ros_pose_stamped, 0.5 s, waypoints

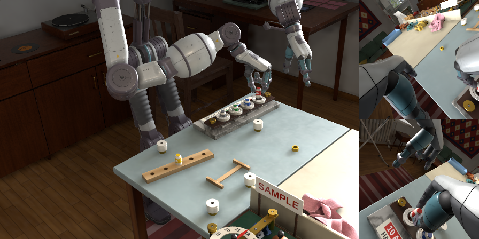R 549 88 881, 4 0 -100, 94 34 4, 7, tips 21 38 153, 24 76 155, 9 56 78. L 642 212 922, 0 0 -100, -94 34 0, 84, tips 22 13 152, 22 -129 153, 9 -54 93. Base. Camera 1504 -1176 1673, -65 57 -51, 68 73 -6
right_pose: {position: {x: 0.5493, y: 0.0882, z: 0.8813}, orientation: {x: 0.573, y: 0.819, z: 0.012, w: 0.016}}
right_gripper: {position: 0.0072}
right_thumb: {thumb_x: 0.0214, thumb_y: 0.0384, thumb_z: 0.1526}
right_index: {index_x: 0.0240, index_y: 0.0757, index_z: 0.1545}
right_middle: {middle_x: 0.0089, middle_y: 0.0563, middle_z: 0.0784}
left_pose: {position: {x: 0.6417, y: 0.2119, z: 0.9219}, orientation: {x: 0.572, y: -0.820, z: -0.001, w: 0.001}}
left_gripper: {position: 0.0844}
left_thumb: {thumb_x: 0.0218, thumb_y: 0.0134, thumb_z: 0.1517}
left_index: {index_x: 0.0220, index_y: -0.1286, index_z: 0.1531}
left_middle: {middle_x: 0.0088, middle_y: -0.0541, middle_z: 0.0932}
base: {forward: 0.0000, left: 0.0000, turn_left: 0.000}

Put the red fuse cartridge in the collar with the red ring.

right_pose: {position: {x: 0.5497, y: 0.0885, z: 0.8680}, orientation: {x: 0.573, y: 0.819, z: 0.012, w: 0.016}}
right_gripper: {position: 0.0000}
right_thumb: {thumb_x: 0.0224, thumb_y: 0.0458, thumb_z: 0.1506}
right_index: {index_x: 0.0256, index_y: 0.0672, index_z: 0.1518}
right_middle: {middle_x: 0.0089, middle_y: 0.0564, middle_z: 0.0784}
left_pose: {position: {x: 0.6418, y: 0.2120, z: 0.9217}, orientation: {x: 0.572, y: -0.820, z: -0.001, w: 0.001}}
left_gripper: {position: 0.0847}
left_thumb: {thumb_x: 0.0218, thumb_y: 0.0136, thumb_z: 0.1516}
left_index: {index_x: 0.0221, index_y: -0.1298, index_z: 0.1530}
left_middle: {middle_x: 0.0089, middle_y: -0.0541, middle_z: 0.0933}
base: {forward: 0.0000, left: 0.0001, turn_left: 0.000}
